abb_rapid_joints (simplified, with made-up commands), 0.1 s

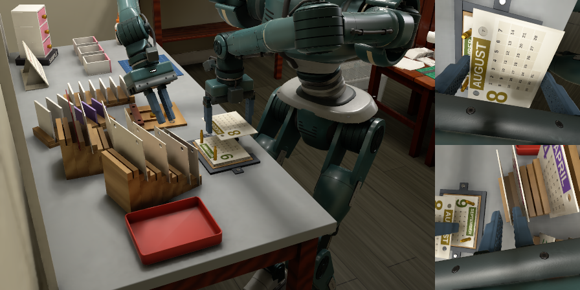R joints 111 48 -121 108 -58 43 -40, 455 -104 939, 8 56 -82, 99 -13 0, 16. L joints 103 1 -109 112 -84 68 -6, 286 -57 873, 0 0 -100, -91 40 0, 99. Torso joints 354. Base. Camera 1125 682 1464, -63 -59 -51, -68 73 0
T_ROB_R: MoveAbsJ [111.1,47.5,-120.6,108.2,-58.2,42.5,-39.6], v10, fine, tool0;
T_ROB_R: g_MoveTo 16.4;
T_ROB_L: MoveAbsJ [102.8,0.8,-109.1,112.0,-84.3,67.9,-6.0], v10, fine, tool0;
T_ROB_L: g_MoveTo 99.2;
Set_torso [354.2];
Set_base [0.0,0.0,0.0];

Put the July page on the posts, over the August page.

T_ROB_R: MoveAbsJ [111.1,47.5,-120.6,108.2,-58.1,42.6,-39.5], v10, fine, tool0;
T_ROB_L: MoveAbsJ [102.9,0.7,-109.1,112.1,-84.5,67.9,-5.6], v10, fine, tool0;
T_ROB_L: g_MoveTo 93.4;
Set_base [-0.2,0.0,0.0];
